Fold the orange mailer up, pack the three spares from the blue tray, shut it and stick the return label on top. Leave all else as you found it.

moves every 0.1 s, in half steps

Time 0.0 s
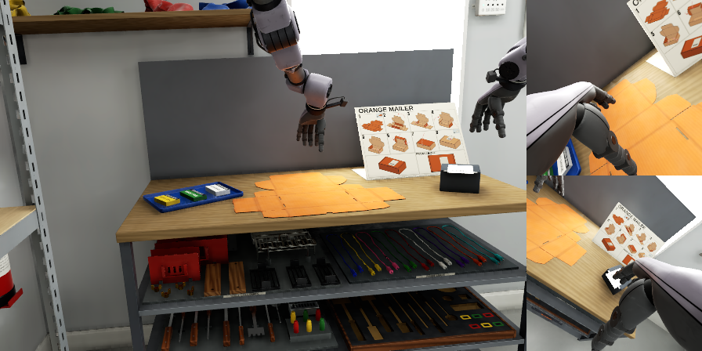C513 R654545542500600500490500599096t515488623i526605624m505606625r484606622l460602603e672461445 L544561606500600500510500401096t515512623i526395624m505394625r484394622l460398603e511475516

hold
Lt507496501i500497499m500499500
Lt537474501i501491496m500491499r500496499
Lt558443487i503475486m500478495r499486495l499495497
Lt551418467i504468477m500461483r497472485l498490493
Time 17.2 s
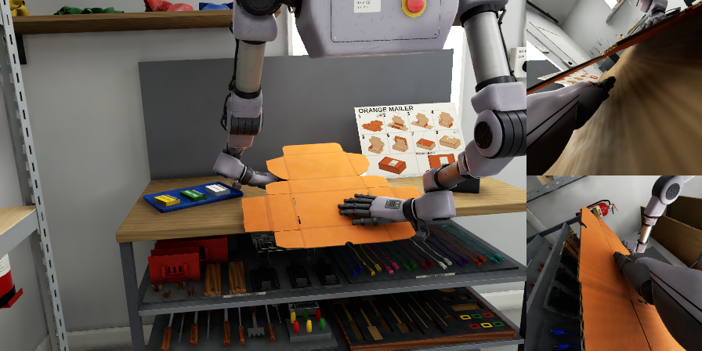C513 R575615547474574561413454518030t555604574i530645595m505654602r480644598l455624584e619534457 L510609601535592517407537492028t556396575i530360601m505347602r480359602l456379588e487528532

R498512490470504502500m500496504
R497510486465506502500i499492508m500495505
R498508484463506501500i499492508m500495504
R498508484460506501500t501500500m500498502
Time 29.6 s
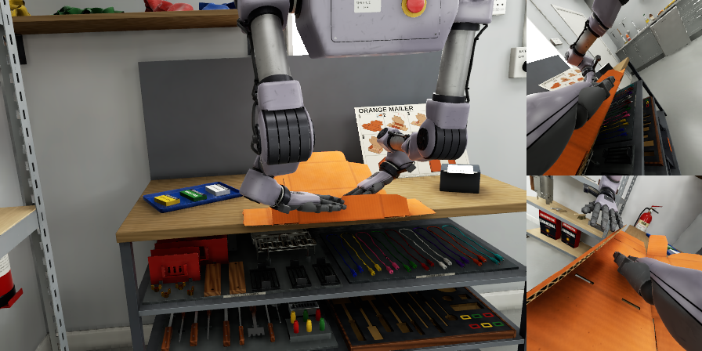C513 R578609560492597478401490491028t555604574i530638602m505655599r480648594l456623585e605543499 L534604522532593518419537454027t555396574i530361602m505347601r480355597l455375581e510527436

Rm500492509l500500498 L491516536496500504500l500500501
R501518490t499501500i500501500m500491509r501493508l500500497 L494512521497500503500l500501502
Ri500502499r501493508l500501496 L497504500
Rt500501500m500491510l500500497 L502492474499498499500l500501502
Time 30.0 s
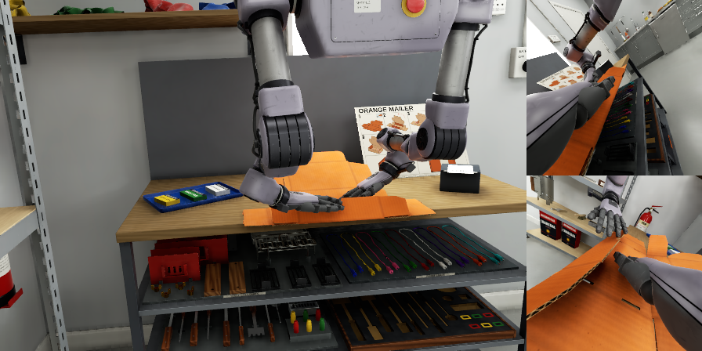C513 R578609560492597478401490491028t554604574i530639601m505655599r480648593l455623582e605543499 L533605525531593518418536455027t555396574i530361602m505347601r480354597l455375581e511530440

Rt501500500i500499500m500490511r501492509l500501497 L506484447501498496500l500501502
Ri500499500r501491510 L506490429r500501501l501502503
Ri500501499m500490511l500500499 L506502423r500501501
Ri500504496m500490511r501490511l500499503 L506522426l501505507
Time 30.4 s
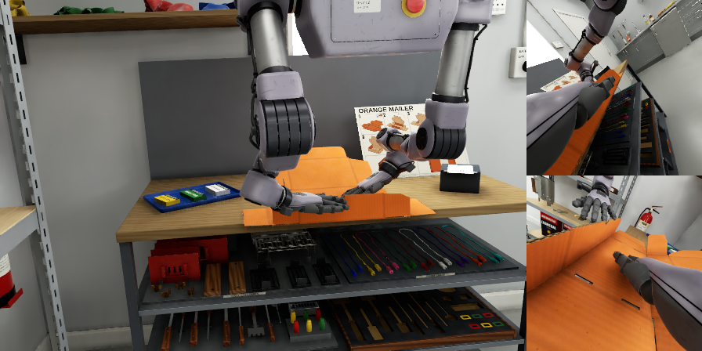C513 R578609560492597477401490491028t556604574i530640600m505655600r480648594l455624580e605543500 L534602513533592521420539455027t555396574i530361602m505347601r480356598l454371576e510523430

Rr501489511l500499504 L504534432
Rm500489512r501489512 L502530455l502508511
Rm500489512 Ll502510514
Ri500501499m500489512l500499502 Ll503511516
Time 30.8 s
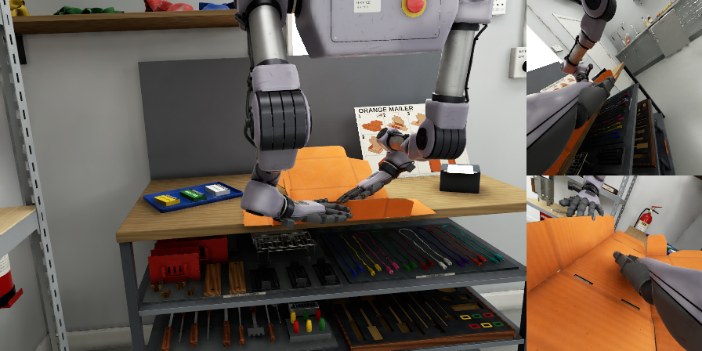C513 R578608560492597477401489491029t556604574i530643597m505654601r480647595l455624583e605543500 L535605506533592523420540456027t555396574i530361602m505347601r480356598l454370572e508519426

Rr501488512l500498503 L498512496l503513517
Rm500488512r501488513l501497504 L489512495l503514519
Rr501487513 L452510487485504508500l504515519
Rl501497504 L410506481482506513500l504516520
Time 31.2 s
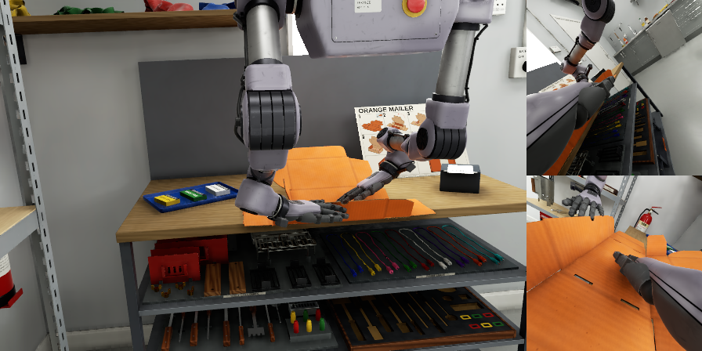C513 R578608560491597478401489491030t556604574i530644597m505654602r480646595l455623584e604543500 L532605505532592522418539457027t555396574i530361602m505347601r480356598l454371575e504519425

Rm500489511r502487513 L388504479481504518500l504517519
Rm500490510r502487513l501498503 L388506482481504518500l504517519
Rl500498502 L394512496479508519500l504518518
Rr502486513l501498503 L399520514479512519500l504518518
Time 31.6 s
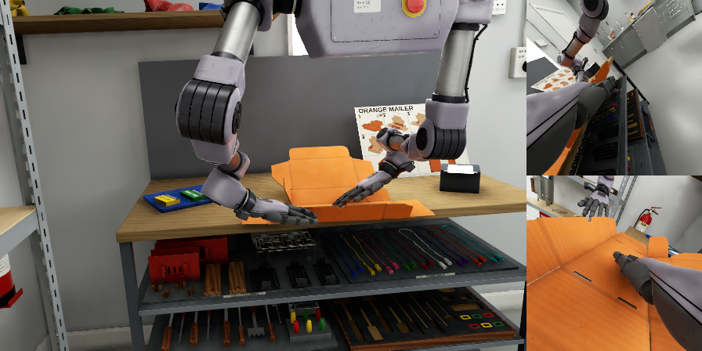C513 R577608560491597478401489491029t556604574i530644597m505654602r480646596l456622586e605543500 L507604502521597514410525463027t555396574i530361602m505347601r480356598l456378584e480515424

L412522535482518519500l504517515
Rr502486514 L425520556484520517500l504516513
Rl500499501 L449508581486520512500l503512508
Rm500490509 L470494596490520505500
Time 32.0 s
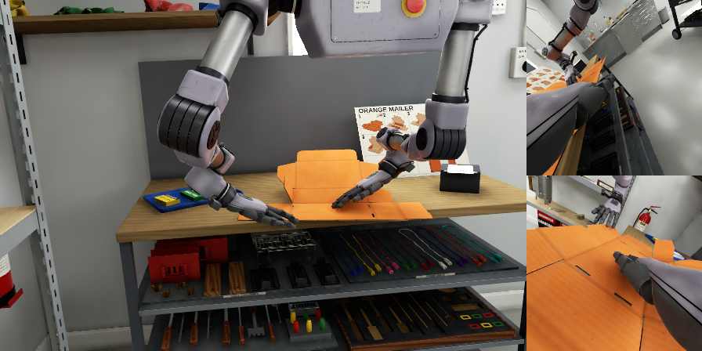C513 R577608560491597478401489492029t556604574i530644597m505654602r480646596l456622586e604543499 L494606512516599504403516481029t555396574i530361602m505344598r480354596l459393598e469522437

Rl500499500 L488486612496514504500l501504503
Rr502485514 L505486626495508506500m500506509l500500501
Rm500490510r502485514 L531494609490510510500m500513520l498491494
Rm500489510l500499500 L552498585490516513500m500515524r500503503l497488491
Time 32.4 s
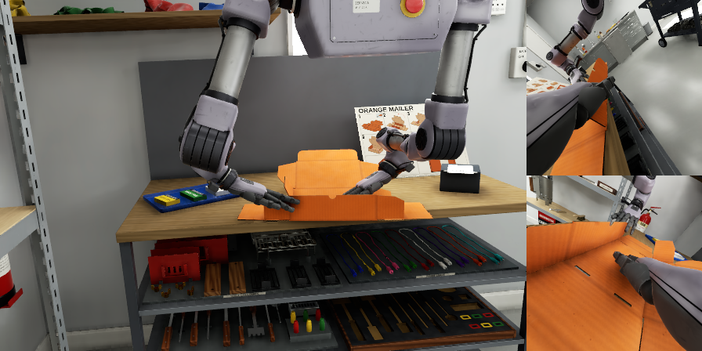C513 R577608560491597478401489491029t556604574i530644597m505653602r480645597l456621586e605543499 L497602536518598503402518497029t555396574i530361602m505342597r480355598l459391597e473534458

L564504560489522512500m500512515r500501501l498489491
L563508541486526509500m500508509l498492493
Rm500492508l500501500 L570516522486530506500r500497497l499494494
Rl500502499 L567518505487526507500m500507507
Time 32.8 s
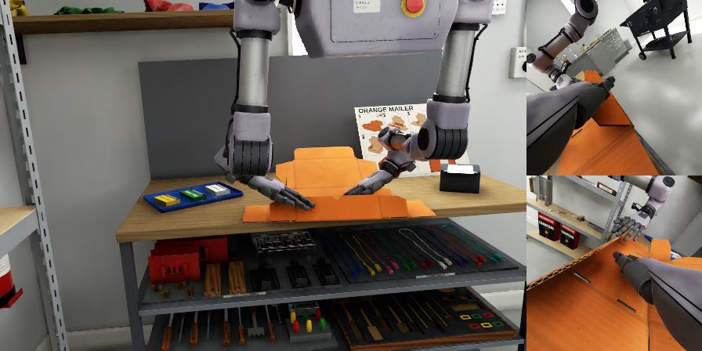C513 R578608561490597478401488492028t556604574i530644597m505651604r480644598l456621586e606543499 L509603543516598491403517519027t555396574i530361602m505347602r480358601l456380587e493542477

Rm500494507 L535516495492514509500r500495495
L508502494497502509500r500495495l500499499
Rr502487512 L487470499506488505500m500506506r500497496
R501518484m500493507 L475444504511478505500r500498497
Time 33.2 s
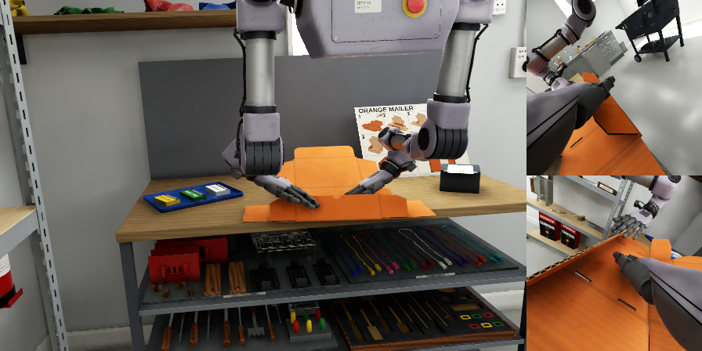C513 R578608561491597478401489491029t556604574i530644597m505652604r480644598l456622585e605543500 L510599543514599492403515519025t555396574i530361602m505350606r480354597l456378585e498543480

R498492484m500493507 L459434500513472501500
R497472483497498483500m500494506 L453444489508470497500r500498497
R494480478504502493500m500496504 L444462472504470493500m500501501r500499498
R491498478514506505500m500504497 L437476462503468491500m500497497
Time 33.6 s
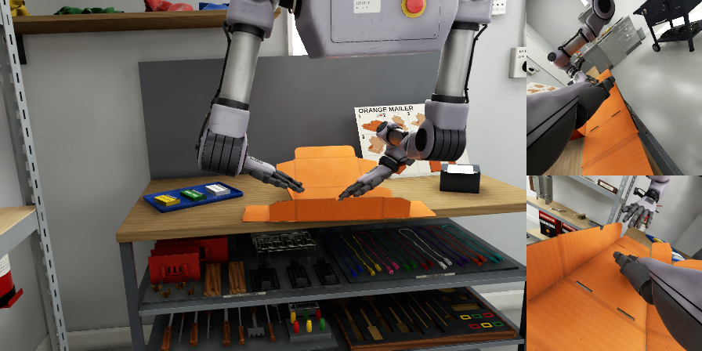C513 R577604558493598480401491493025t556604574i530644597m505646610r481632609l456622585e603543496 L500588541517599500401517499024t555396574i530361602m505353608r480356599l456378585e479539467

R484514474519508515500m500507493r500498502 L434480457500468492500m500494495r500499498
R481524474519508518500m500506493r499511490 L441488452501468490500m500495495r500499498
R487538482515506514500m500505494r499512489 L460512446504468490500m500497497r500498497
R494550489510504510500m500503496r499511489 L478536436505466489500m500498497r500498497
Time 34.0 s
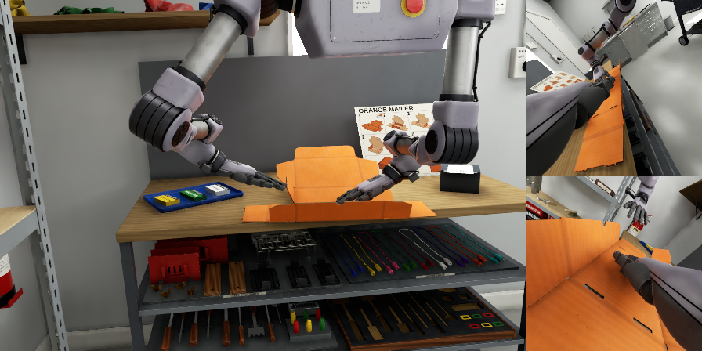C513 R573610553481598492402480496029t556604574i530644597m505653604r480642600l456622585e605542486 L489588530522597506406523476026t555396574i530361602m505348605r480358601l456378585e453520451

R500550494m500503496 L488550431505466489500m500497496
R501542496m500500499r500501499 L490550432505466489500
R500530497i500498502r500498502 L490550432505466489500m500499498
Rm500496505r500497504 L490548432507466490500m500498497
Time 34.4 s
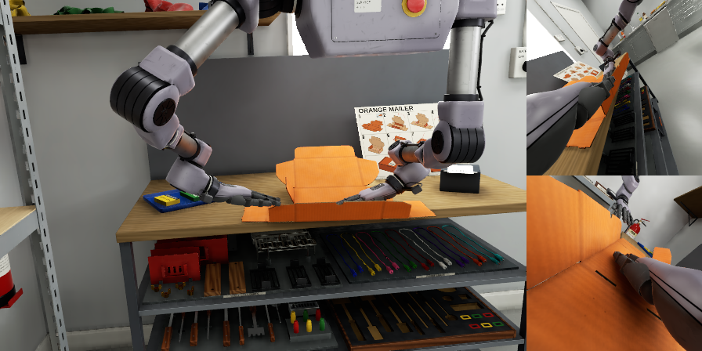C513 R573615554475597495403475496034t556604574i531647592m505659594r479650591l455624583e609542487 L488597518527595515416531457026t555396574i530361602m505348605r480358601l456378585e449509440

Rm500492510l501498503 L492548435505466491500
Ri499494507m500491511r501495506 L498548441505468489500m500498497
Ri499494508m500490512r501495507l501497504 L514554453509472484500m500498497
Ri499493509m500489513r501494508 L532556467516476483500m500497496
